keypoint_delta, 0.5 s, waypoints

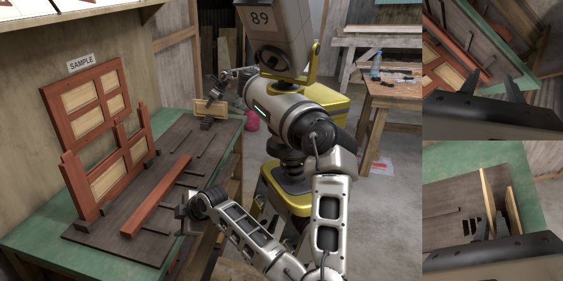R -45 606 1406, -50 85 18, 34 -1 94, 16. L -125 607 555, -51 77 39, 0 45 -89, 54. Base. Camera 1548, -3 51 86, 100 5 0

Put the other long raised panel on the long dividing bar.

R464463442501497463483502436 L500500500 B500500500
